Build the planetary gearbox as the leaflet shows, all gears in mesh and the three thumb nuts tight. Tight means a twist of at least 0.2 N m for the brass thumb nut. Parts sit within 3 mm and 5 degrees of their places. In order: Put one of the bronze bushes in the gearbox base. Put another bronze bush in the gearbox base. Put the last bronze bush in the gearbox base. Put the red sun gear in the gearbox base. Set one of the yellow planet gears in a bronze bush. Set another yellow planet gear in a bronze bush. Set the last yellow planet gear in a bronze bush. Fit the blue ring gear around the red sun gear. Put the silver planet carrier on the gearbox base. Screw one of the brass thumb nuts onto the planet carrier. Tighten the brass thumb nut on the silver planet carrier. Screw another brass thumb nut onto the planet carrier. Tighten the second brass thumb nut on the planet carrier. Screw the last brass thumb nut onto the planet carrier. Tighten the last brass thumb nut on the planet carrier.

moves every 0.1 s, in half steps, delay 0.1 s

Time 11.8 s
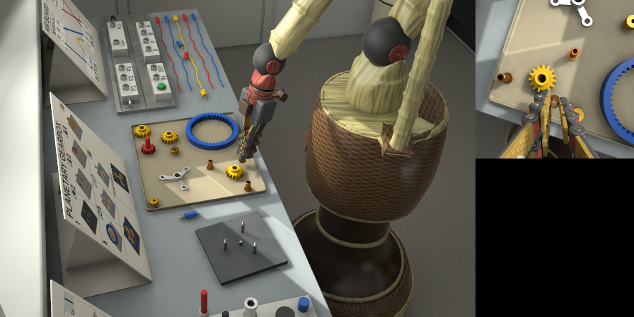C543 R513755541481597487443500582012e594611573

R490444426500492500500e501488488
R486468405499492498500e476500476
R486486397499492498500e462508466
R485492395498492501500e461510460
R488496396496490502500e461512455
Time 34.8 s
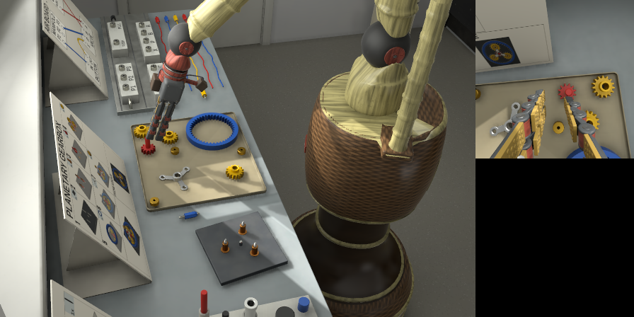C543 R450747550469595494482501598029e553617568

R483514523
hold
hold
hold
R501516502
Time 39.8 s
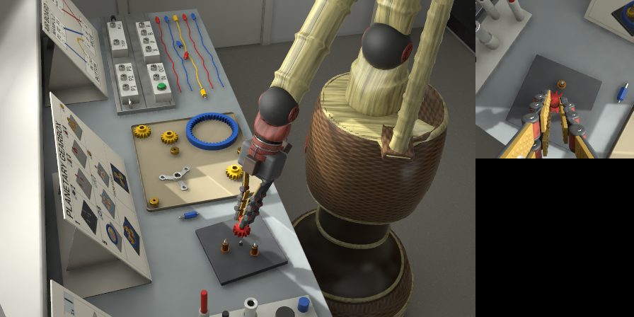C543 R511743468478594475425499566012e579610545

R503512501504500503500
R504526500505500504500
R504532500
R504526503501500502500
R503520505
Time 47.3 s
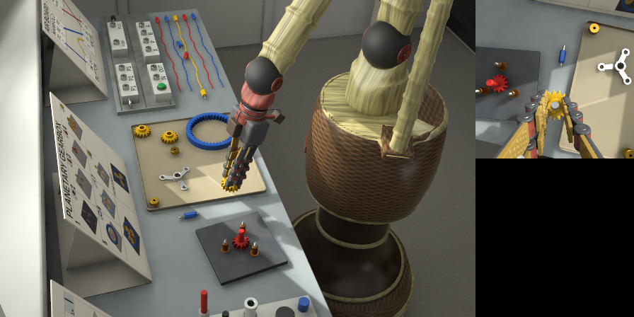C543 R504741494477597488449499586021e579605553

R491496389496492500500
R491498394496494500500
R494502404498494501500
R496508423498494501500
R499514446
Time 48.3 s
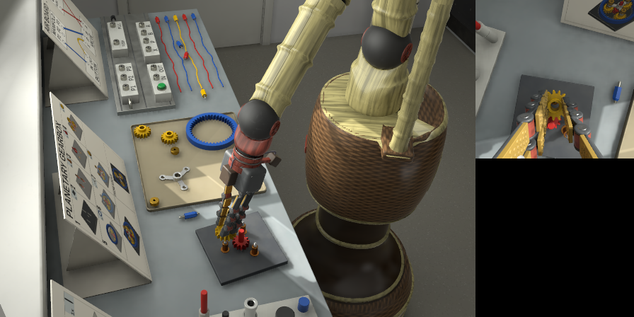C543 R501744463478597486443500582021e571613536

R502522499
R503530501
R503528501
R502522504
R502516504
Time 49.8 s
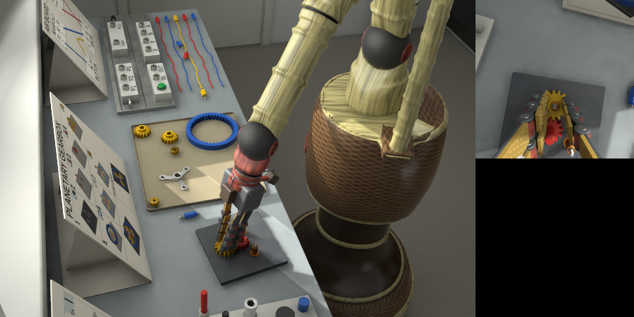C543 R501758463478596485443500582021e567620531

hold
R501498502500500500500
hold
hold
hold
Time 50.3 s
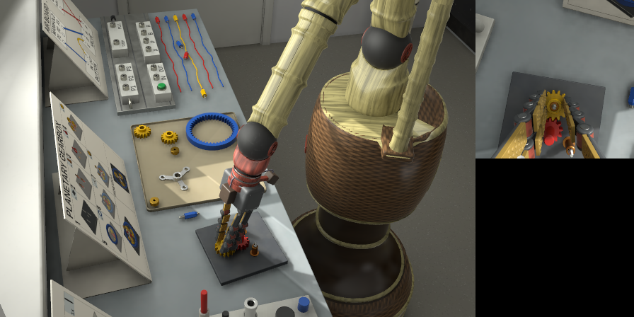C543 R501758463478596485443500582032e566620531

hold
hold
hold
hold
R504468503
R499440507500502500506
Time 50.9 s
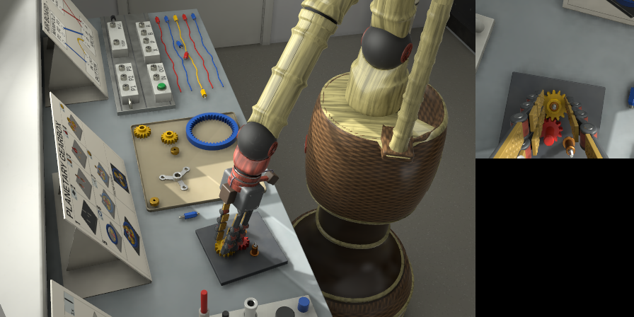C543 R501757463478596485443500582032e567619532

R490422528500506500500
R480428556500510500500
R468448580500510500500
R462474595500510500500
R459490603500512500500
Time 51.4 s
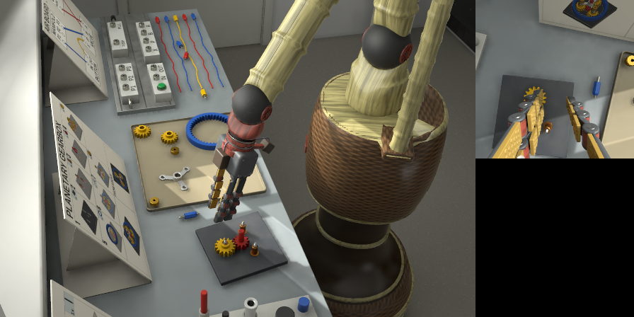C543 R494742479477596486449501586038e571610544

R460496605501512502500
R460496605503512501500
R460498605503512501500
R459496603501512502500
R460496605501512502500
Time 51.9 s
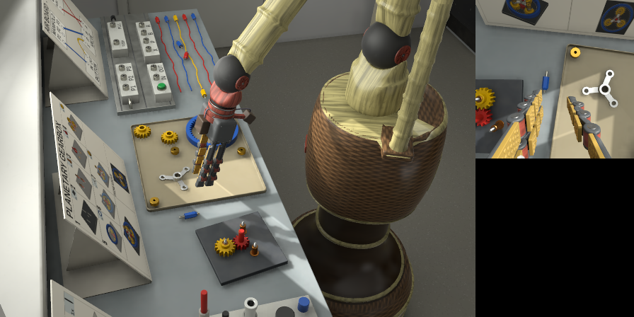C543 R482742510475596488460501592038e569607555

R460496605503512501500
R460496605503510501500
R459498603501510502500
R460498605501512502500
R460498605503512501500
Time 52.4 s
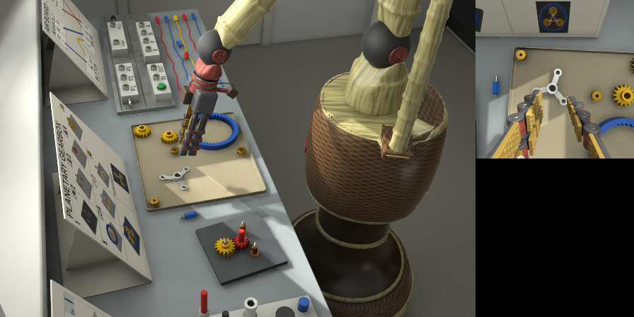C543 R472742538474596491469501595038e566607564

R459496606503512501500
R458502604501512502500
R460510600501512502500
R469532587503512501500
R475550568503510501500
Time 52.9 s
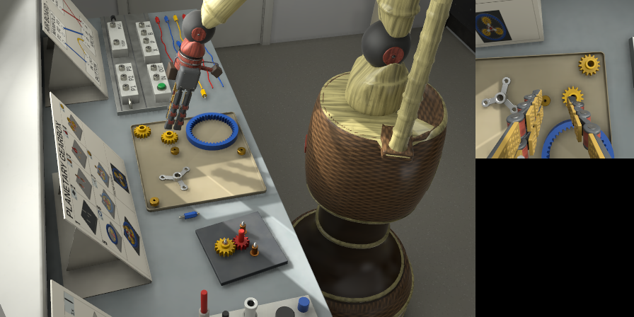C543 R462745561473596493478501598038e559609573

R488560538501508502500
R497552515501506502500
R502530504
hold
hold
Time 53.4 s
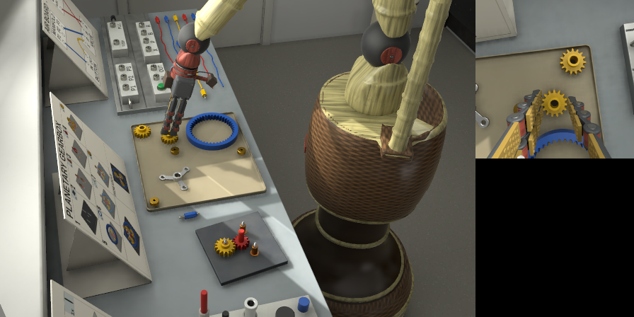C543 R460756566473596495482500598038e552615574

hold
R501508502
R501518502
R501518502
R501512502
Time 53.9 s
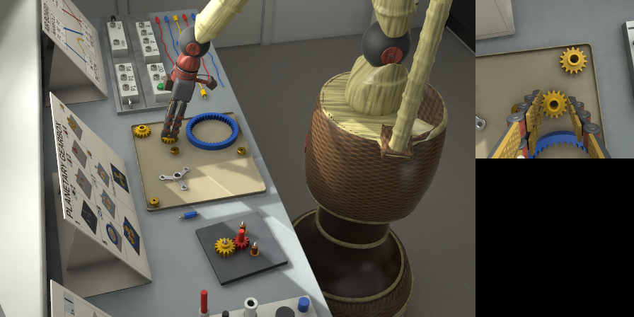C543 R460760566473596495482500598038e550616574

R501506502
R503502501
hold
R503498501500502500462
hold
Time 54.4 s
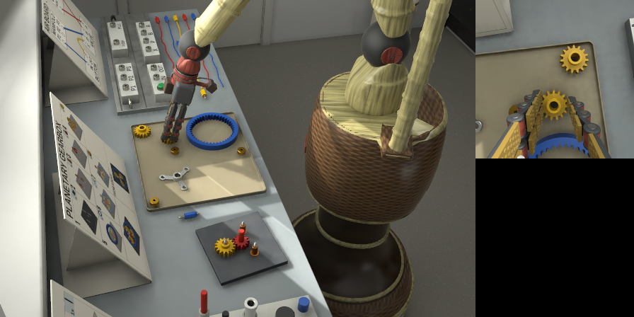C543 R460761566473596495483500599038e549617573

hold
hold
hold
hold
hold
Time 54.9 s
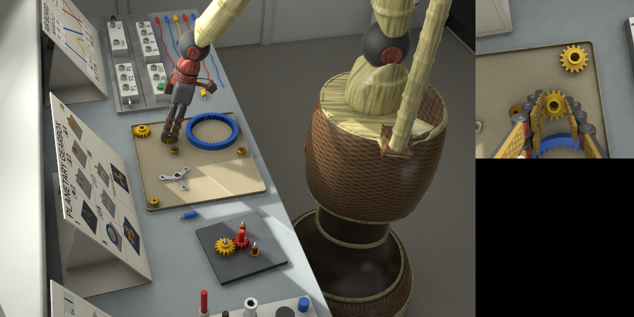C543 R460761566473596495483500599023e549617573

hold
hold
hold
hold
hold
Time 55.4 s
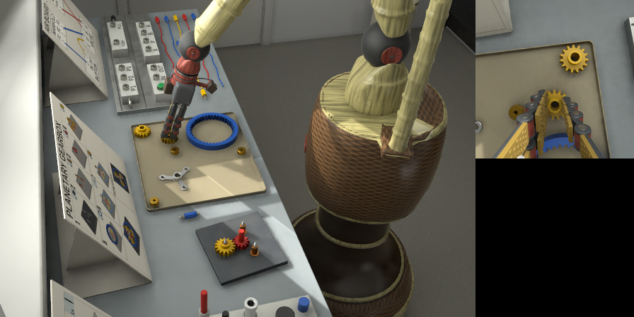C543 R460761566473596495483500599021e549617573

R501468502e513492502
R504436498e530476502
R512412485500498500500e546464496
R522410465
R537434437500498500500
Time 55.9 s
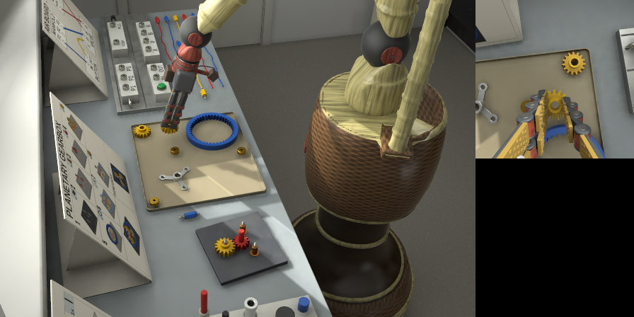C543 R462746562472596495482500598021e560610573

R549462413
R557484402499498498500
R559492401499496498500
R561498402
R560498400
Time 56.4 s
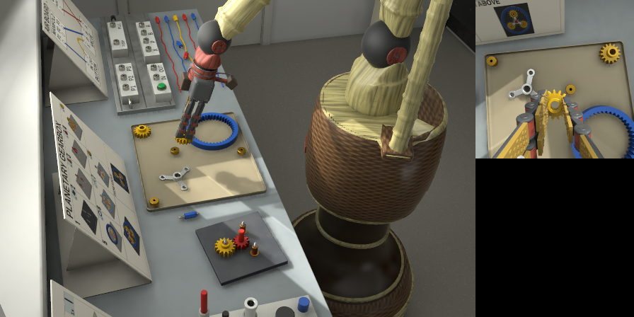C543 R476741537472596495481499598021e570605565

R560498400497496499500
R560498400
R560500400
R560500400499498498500
R560498400
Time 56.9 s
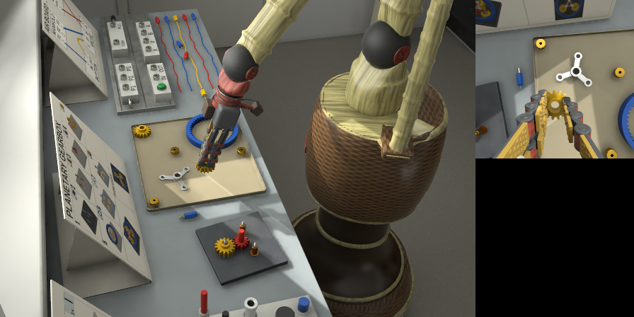C543 R492741507472596495479499598021e576605557

R560498400499496498500
R561500402
R560498400
R560498400496498497500
R559498401496496497500
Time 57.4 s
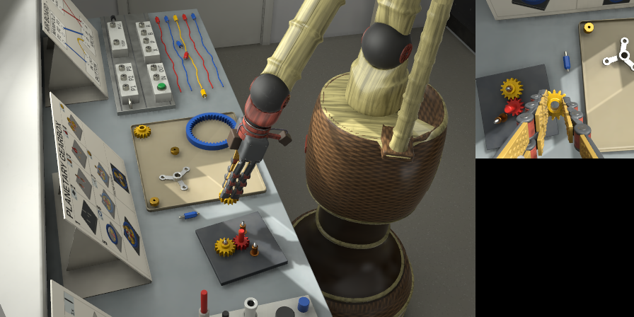C543 R506741483472596494477499597021e579607547

R557500407
R554504413
R545512431
R533516451498498501500
R518510475
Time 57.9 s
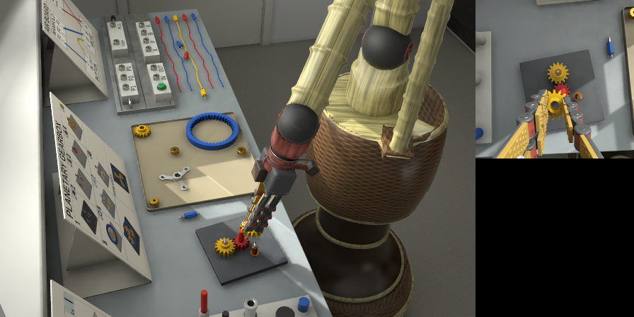C543 R518744462473596494476499597021e580611536

hold
hold
R502498504
hold
hold
